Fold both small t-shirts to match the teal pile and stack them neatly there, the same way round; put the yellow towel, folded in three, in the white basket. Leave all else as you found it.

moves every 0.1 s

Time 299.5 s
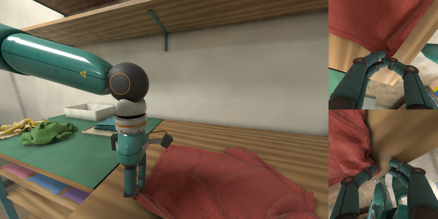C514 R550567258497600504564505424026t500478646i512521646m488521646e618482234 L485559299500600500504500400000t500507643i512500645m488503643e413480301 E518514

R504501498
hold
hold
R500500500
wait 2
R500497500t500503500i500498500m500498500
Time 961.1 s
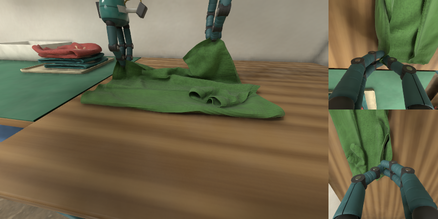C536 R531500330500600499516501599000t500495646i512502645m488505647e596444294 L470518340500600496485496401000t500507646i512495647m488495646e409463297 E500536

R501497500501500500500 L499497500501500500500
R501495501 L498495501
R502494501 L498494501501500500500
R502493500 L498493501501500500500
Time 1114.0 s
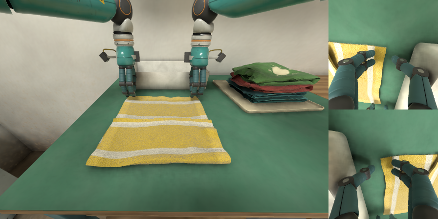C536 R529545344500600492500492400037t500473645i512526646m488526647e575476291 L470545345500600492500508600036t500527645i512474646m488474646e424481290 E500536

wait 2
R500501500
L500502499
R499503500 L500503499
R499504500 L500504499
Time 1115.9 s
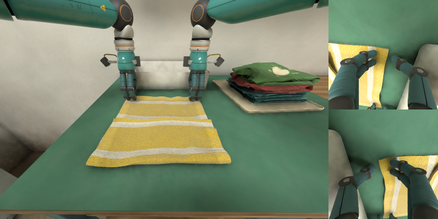C536 R528548343500600492500492400031t500474645i512522647m488522646e575478291 L471549343501600492500508600032t500527645i512478646m488478646e424483290 E500536

R500502495497500500500t500505500i500495500m500496500 L500502495497500501500i500505500m500505500
R500502495497500500500t500505500i500495500m500495500 L500503495497500501500i500505500m500505500
R500503495496499500500t500506500i500495500m500495500 L500503495496500500500t500495500i500505500m500505500
R500503495495500500500t500506500i500495500m500495500 L500503495495500500500t500494500i500505500m500505500
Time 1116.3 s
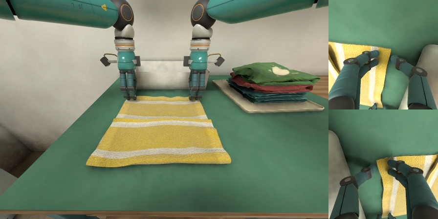C536 R528548342500599489500489401024t500475646i512517647m488516647e575478291 L471548342500599489499511599025t500526646i512484646m488483646e425482290 E500536

R500503495495500500500i500495500m500495500 L499503495495500500500i500505500m500505500
R500504494494500500500t500507499i500495500m500495500 L500504494494500500500t500493499i500505500m500505500
R500504494t500507499i500495500m500495500 L500504494t500493499i500505500m500505500
R500504494t500507499i500495500m500495500 Li500505500m500505500
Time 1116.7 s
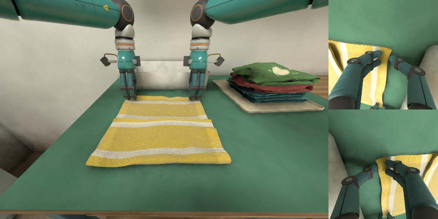C536 R528548341499599484500484401015t500479646i512511647m488511647e573478291 L471548341500599484499516599016t500522646i512490647m488489647e426482290 E500536

Rt500507499i500495500m500495500 L499504496t500494500i500505500m500505500
Ri500495500m500495500 Lt500494500i500505500m500505500
Rt500506500i500494500m500495500 Li500505500m500505500
Ri500494500m500495500 Lt500493499i500505500m500505500
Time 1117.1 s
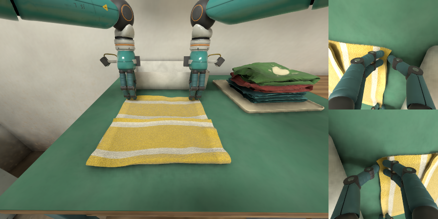C536 R528548341499599484500484401006t500482646i512506647m488506647e573478291 L471548341500599484499516599007t500518646i512495647m488494647e426482290 E500536

Rt500506500i500494500m500494500 Lt500493499i500506500m500505500
Rt500507499 Lm500505500
Rt500507499 Lt500494499
Rt500508499 Lt500493499
Rt500508497i500494497m500494497
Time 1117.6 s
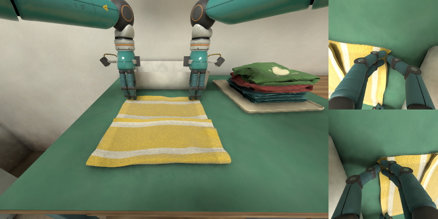C536 R528548340499599484500484401000t500486647i512502648m488503648e573478291 L471548340500599484499516599001t500515646i512499647m488496648e426482290 E500536

Rt500518492i500486493m500486493 Lt500493497i500505498m500507497
Rt500526485i500479488m500479488 Lt500483492i500513493m500516492
Rt500526485i500481488m500478487 Lt500474486i500519489m500523488
Ri500485491 L500503499t500473485i500518489m500524486
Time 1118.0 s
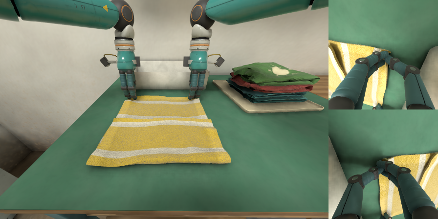C536 R528548340499599483500483401000t500493643i512494644m488501647e573478292 L471548340500599483500517599000t500510644i512504645m488500647e426483290 E500536

Rt500521487 Lt500476486
Lt500483490i500511493m500516490
R502502500 L500500500
R502501500 L500499501
R501499501 L500497501
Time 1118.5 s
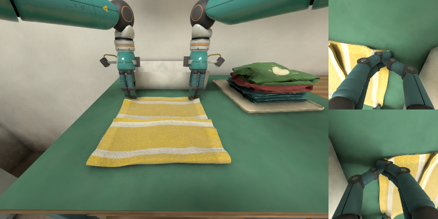C536 R528548340499599483500483401000t500494643i512494644m488501647e573478291 L471549340500599483499517599000t500504642i512509642m488504645e426483290 E500536

R501497501 L501496500
R501495500 L501494500m500516490
R500493499 L500493500
R500493499e501492501 L500493499
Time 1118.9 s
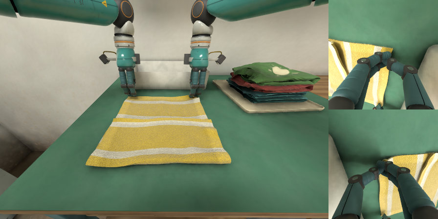C536 R528546340500599483500483401000t500494643i512494644m488501646e574477291 L471546340500599483500517599000t500504642i512509642m488504645e425481290 E500536

R500493499e502493501 L500493498
R500494498 L499494498i500507494m500512491
R500496498 L499495498t500484490i500506494m500511491
R500496499 L500496499t500491494i500501497m500506495
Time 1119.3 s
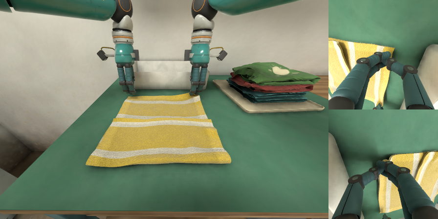C536 R528543339500599483500483401000t500494643i512494644m488500646e575475292 L470543339500599483499517599000t500503641i512508642m488503644e424480290 E500536

R500498499 L501497499t500497498i500497500m500502498
R500499499 Lt500504501i500493503m500498500
Lt500508503i500491505m500496502
Lt500508503m500496502
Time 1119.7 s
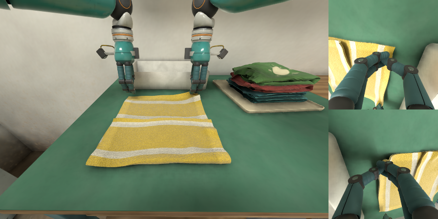C536 R528542339500599483500483401000t500494643i512494644m488500646e575474292 L471542339500599483499517599000t500504641i512505643m488499645e424480290 E500536

Li500491504
Lt500508502
Li500490504
Lt500508502
Lt500508502
R500501499 Li500489504m500499500
Lt500508503i500488505
R500501500 Lt500509503
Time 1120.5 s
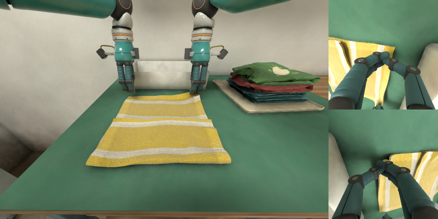C536 R528542339500599483500483401000t500494643i512494644m488500646e576474292 L471542339500599483499517599000t500506640i512506642m488496646e424480290 E500536

Lm500501500
Lt500511504i500484507m500498501
Lm500499501
R500501500t500519489i500489493m500481489 Lt500517503i500477505m500486500
R500502500t500506495i500503498m500496495 L500501500t500522502i500473503m500480500
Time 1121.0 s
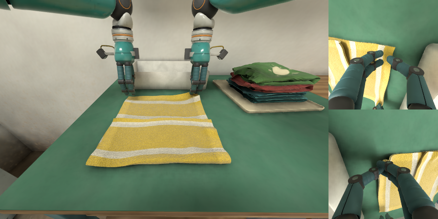C536 R528542339500599483500483401000t500494643i512494644m488501646e575474292 L471542339500599483499517599012t500519644i512489647m488491647e424480290 E500536

R500504501t500488501i500521502m500516500 L500502500t500517501i500476501m500479500
R500506502t500479502i500527503m500522500 L500504500t500510501i500484500
R500506502t500476503i500523503m500525501 L500504500t500503501
R500504501501500500500t500485502i500519502m500518501 L500503500501500500500t500499500i500498499
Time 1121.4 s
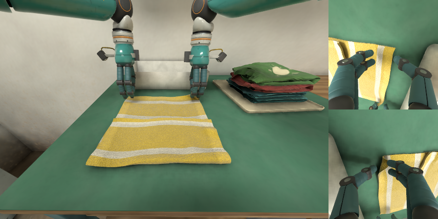C536 R528544339500599483500483401029t500474645i512518646m488522646e574476292 L471544339500599483499517599043t500532645i512470647m488473647e424480290 E500536

R499502500503500500500t500495501m500509501 L500502499503500500500t500498500i500500499
R500501499504500500500m500503500 L500502498504500500500i500501500
R500500498504500500500 L500501498504501500500i500501500
R500500497504500500500 L500501498504500500500t500499501i500501500
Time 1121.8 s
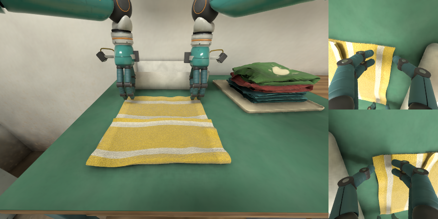C536 R528545339500599489500489401038t500472646i512527647m488527646e577475291 L471544338500599489500511599041t500530645i512471647m488473647e421481289 E500536

R500500496504500500500 L500502497504500500500i500501500
R500500496504500500500 L500502496504500500500t500499501i500501500
R500500496504500500500 L500500496504500500500t500499500
R500500495504500500500 L500500497504500500500t500499500i500502500
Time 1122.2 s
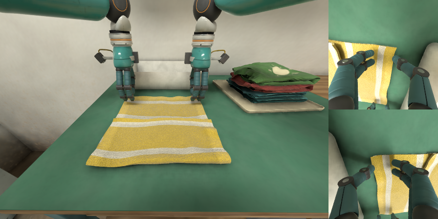C536 R528545337500600495500495400038t500472646i512527647m488527646e581475290 L471544337500600495500505600040t500529646i512472647m488473647e417481288 E500536

R500500495503500500500 L500501497503500500500t500499500
R500499497502500500500 L500501498502500500500
R499500498 L500500499
R500500499501500500500
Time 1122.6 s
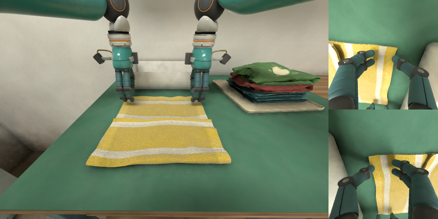C536 R528545336500600497500497400038t500472646i512527647m488527646e584475289 L471545336500600497500503600038t500528646i512473647m488473647e415482287 E500536

hold
hold
hold
R500501500 L500501500
R499502500 L500502499
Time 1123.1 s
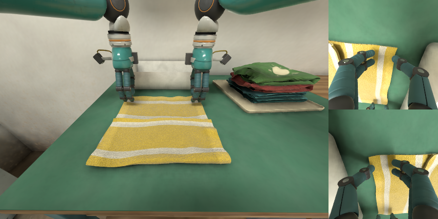C536 R528545336500600498500498400038t500472646i512527647m488527646e584475289 L471545336500600497500503600038t500528646i512473647m488473647e415482287 E500536

R499503500 L500504499
R500504501 L500505499
R500505501 L500505498
R500506500 L500505498
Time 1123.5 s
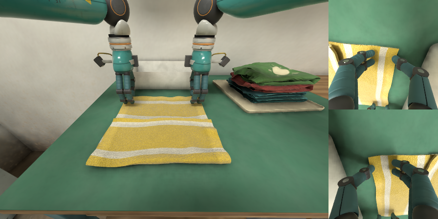C536 R528547336500600498500498400038t500472646i512527647m488527646e583476289 L471547336500600497500503600038t500528646i512473647m488473647e415483287 E500536

R500506500 L500505498
R500505500 L500505498
R499503500 L500504499
R499503500 L500503499
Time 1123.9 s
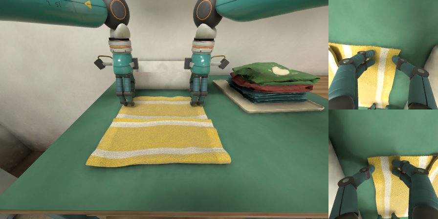C536 R528548336500600498500498400038t500472646i512527647m488527646e583477289 L471548335500600498500502600038t500528646i512474647m488473647e415483287 E500536

hold
L500502500500500500500
Lt500499500i500499500
Rt500499500
Rt500504500i500496500m500496501 Lt500495500i500505500m500505500
R500502499t500505500i500495500m500496500 L500502499
R500502498i500495500m500495500 L500502498t500495500i500506500m500506500
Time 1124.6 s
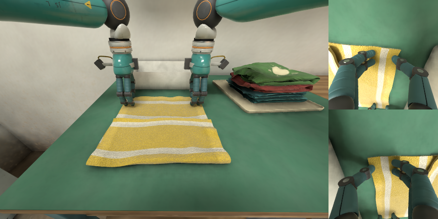C536 R528548336500600498500498400036t500473646i512526647m488526647e583477289 L471548335500600498500502600035t500527646i512475647m488475647e415484287 E500536

R499502497499500500500t500506500i500494500m500494500 L500502497t500494500i500506500m500506500
Rt500506500i500494500 L500502497499500500500t500494499i500506499m500506499
R500503497t500501500i500494500m500495500 L500502498t500494499i500507499m500506499
R500503497i500494499m500494499 L500502498t500493499i500507499m500506499
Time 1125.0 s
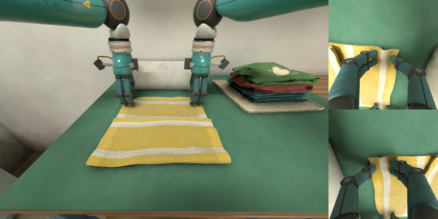C536 R528548336500600498500498400029t500475646i512521647m488522647e584477289 L471548334500600497500503600027t500523646i512480647m488480647e414484287 E500536

R500503496498500500500i500493499m500494499 L500502497499500500500
R500503496t500502499m500494499 L500502497t500495500i500505500m500505500
Ri500494500m500495500 L500502498499500500500t500495500i500505500m500505500
R500503496498500500500t500503499i500495500m500495500 L499502497t500499500i500505500m500505500
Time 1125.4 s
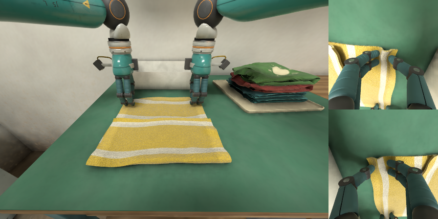C536 R528548335500600497500497400027t500472646i512515647m488516646e584477289 L471548333500600497500503600019t500520646i512484647m488484647e414484286 E500536

R500503495t500502499i500495500m500496500 L499502497498500500500i500506500m500505500
R500503495497500500500i500494499m500495500 L500502497i500507499m500505500
Rt500502499i500494499m500495500 L500503497498500500500i500507499m500505500
R500503497497499500500t500501499i500494499m500495500 L499503497498500500500i500507499m500506500
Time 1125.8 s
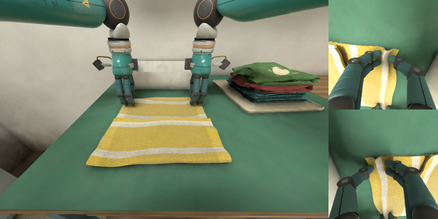C536 R528548334500600495500495400025t500469646i512510647m488512647e584477289 L471548332500600495500505600016t500522646i512489647m488489647e414484286 E500536

Ri500495500m500495500 Li500506499m500506499
R500503497498500500500t500501500i500495500m500495500 Lt500497499i500506499m500506499
Rt500501500i500495500m500495500 Li500506499m500506499
Rt500501500i500494500m500494500 Li500506500m500506500
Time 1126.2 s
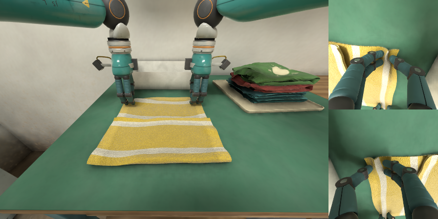C536 R528548333500600494500494400023t500467646i512506647m488507647e584477289 L471548332500600494500506600012t500523646i512494647m488494647e414484286 E500536

Rt500501500i500494500m500494500 Lt500498499i500506500m500505500
Rt500505499i500496498m500496498 Lt500492498i500504498m500504498
Rt500518496i500488494m500488494 Lt500481493i500512493m500512493
Rt500528491i500481489m500482489 Lt500472488i500519489m500519489
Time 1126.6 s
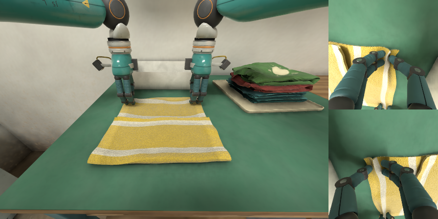C536 R528548333500600494500494400015t500469645i512501646m488501646e584477289 L471548332500600494500506600004t500519645i512498646m488497646e414484287 E500536

Rt500529490i500481489m500482490 Lt500473487i500519489m500520489
Rt500522491i500485492m500485492
hold
Rm500485492 Li500519489
R500501500t500522491i500485491 L500501500
R500499500m500485491 L500500500
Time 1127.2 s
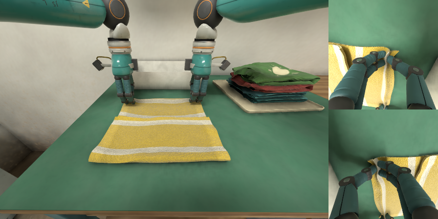C536 R528548333500600493500493400000t500478643i512495644m488495644e584477289 L471548331500600494500506600000t500516644i512499646m488499646e414484286 E500536

R500497500 L499498500
R500495500 L499496501
R500493501 L500493501
R500492501e501492501 L500492500
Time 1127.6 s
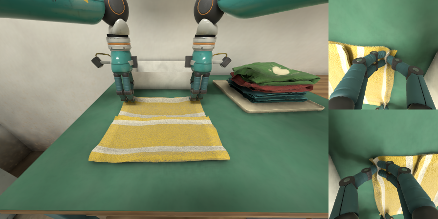C536 R528546333500600493500493400000t500478643i512495644m488495644e584476289 L471546332500600494500506600000t500516644i512499646m488499646e414483287 E500536

R500492500 L500492500
R500492500 L500492500
R500492500 L500491500
R500494500 L500493500
